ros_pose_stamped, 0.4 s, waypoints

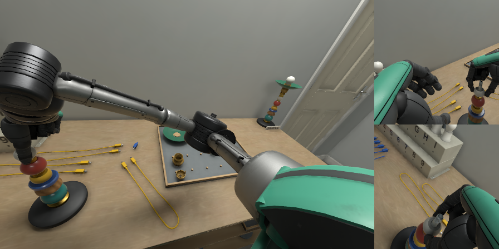R 528 42 219, 0 28 -96, 100 1 0, 16, tips 15 25 124, 16 66 125, 7 45 63, -10 43 56, -22 42 51. L 563 210 326, -22 -57 -79, -73 63 -26, 39, tips 15 -20 124, 21 -74 125, 4 -74 125, -12 -75 122, -28 -77 109. Base. Head -41 24. Camera 172 -60 475, 58 -60 -55, -64 -76 15
right_pose: {position: {x: 0.5275, y: 0.0424, z: 0.2188}, orientation: {x: -0.697, y: -0.704, z: -0.100, w: 0.100}}
right_gripper: {position: 0.0157}
right_thumb: {thumb_x: 0.0154, thumb_y: 0.0251, thumb_z: 0.1243}
right_index: {index_x: 0.0156, index_y: 0.0664, index_z: 0.1253}
right_middle: {middle_x: 0.0066, middle_y: 0.0452, middle_z: 0.0625}
right_ring: {ring_x: -0.0100, ring_y: 0.0432, ring_z: 0.0557}
right_little: {little_x: -0.0219, little_y: 0.0418, little_z: 0.0505}
left_pose: {position: {x: 0.5634, y: 0.2096, z: 0.3258}, orientation: {x: 0.357, y: -0.876, z: 0.238, w: 0.220}}
left_gripper: {position: 0.0392}
left_thumb: {thumb_x: 0.0147, thumb_y: -0.0200, thumb_z: 0.1242}
left_index: {index_x: 0.0210, index_y: -0.0740, index_z: 0.1254}
left_middle: {middle_x: 0.0041, middle_y: -0.0744, middle_z: 0.1249}
left_ring: {ring_x: -0.0124, ring_y: -0.0750, ring_z: 0.1217}
left_little: {little_x: -0.0275, little_y: -0.0767, little_z: 0.1093}
base: {forward: 0.0000, left: 0.0000, turn_left: 0.000}
head: {pan: -0.714, tilt: 0.418}

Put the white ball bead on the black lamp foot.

right_pose: {position: {x: 0.5275, y: 0.0424, z: 0.2191}, orientation: {x: -0.697, y: -0.703, z: -0.100, w: 0.100}}
right_gripper: {position: 0.0665}
right_thumb: {thumb_x: 0.0151, thumb_y: -0.0104, thumb_z: 0.1232}
right_index: {index_x: 0.0151, index_y: 0.1027, index_z: 0.1248}
right_middle: {middle_x: 0.0066, middle_y: 0.0432, middle_z: 0.0741}
right_ring: {ring_x: -0.0099, ring_y: 0.0403, ring_z: 0.0647}
right_little: {little_x: -0.0212, little_y: 0.0398, little_z: 0.0584}
left_pose: {position: {x: 0.5632, y: 0.2093, z: 0.3259}, orientation: {x: 0.357, y: -0.876, z: 0.238, w: 0.220}}
left_gripper: {position: 0.0391}
left_thumb: {thumb_x: 0.0148, thumb_y: -0.0196, thumb_z: 0.1243}
left_index: {index_x: 0.0209, index_y: -0.0732, index_z: 0.1251}
left_middle: {middle_x: 0.0041, middle_y: -0.0742, middle_z: 0.1247}
left_ring: {ring_x: -0.0124, ring_y: -0.0746, ring_z: 0.1217}
left_little: {little_x: -0.0275, little_y: -0.0765, little_z: 0.1093}
base: {forward: -0.0001, left: 0.0000, turn_left: 0.000}
